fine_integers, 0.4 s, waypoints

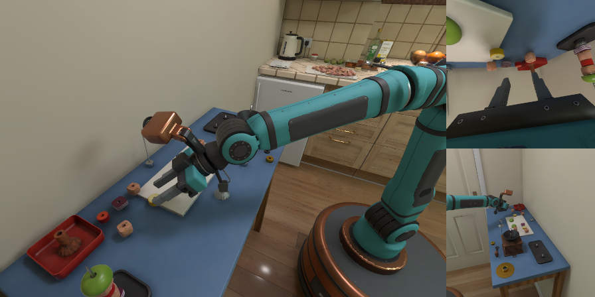R 819 446 101, 70 44 -56, -53 85 0, 45. Camera 572 711 475, 25 -77 -59, -94 -33 3
81910,44630,10067,-6035,20959,3251,4547

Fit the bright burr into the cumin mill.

69852,33244,9140,-5946,20989,3197,4847
